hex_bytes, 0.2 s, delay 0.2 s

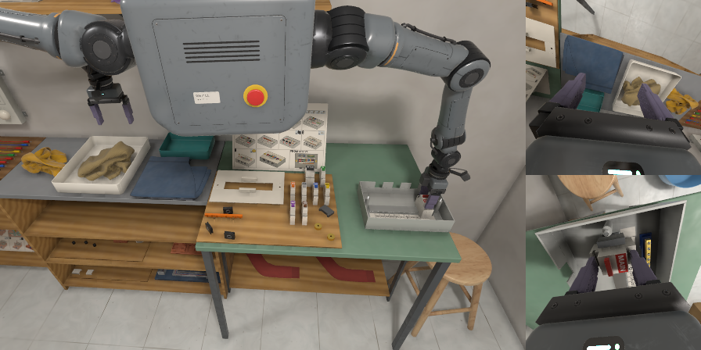R 594 858 862, 0 100 0, -8 0 -100, 58. L -522 549 966, 0 100 0, -100 0 -2, 94. Base. Camera 926, -2 64 77, 100 3 0

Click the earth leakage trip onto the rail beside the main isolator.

6AE78172F80180357E60E800800800800800800000800800800
